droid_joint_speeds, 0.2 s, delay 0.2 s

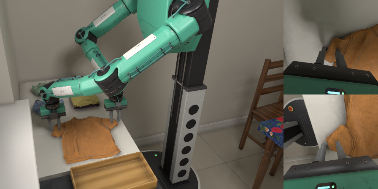R joints 51 15 -113 103 43 -72 13, 304 4 809, 0 0 -100, 100 1 0, 29. L joints 56 3 -93 52 64 -67 -34, 608 -18 807, -1 0 -100, -100 0 1, 29. Torso joints 838. Base. Camera 679 1141 1633, -36 -80 -49, -92 38 7

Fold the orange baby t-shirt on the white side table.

[0.00, 0.01, 0.00, 0.01, -0.01, 0.01, 0.00, 0.73, 0.00, 0.00, 0.00, 0.00, 0.00, 0.00, 0.00, 0.74, -0.001, 0.000, 0.000, 0.00]
